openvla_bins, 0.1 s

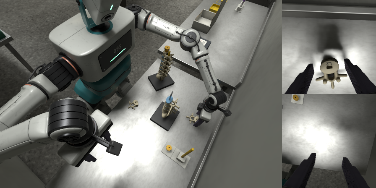R -134 177 483, -3 51 86, -56 71 -44, 62. L 343 153 899, -3 52 86, -41 78 -48, 73. Base. Camera 873, 2 -51 -86

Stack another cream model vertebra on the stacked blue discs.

128 128 128 128 128 128 124 128 129 130 128 128 128 77 128 128 128
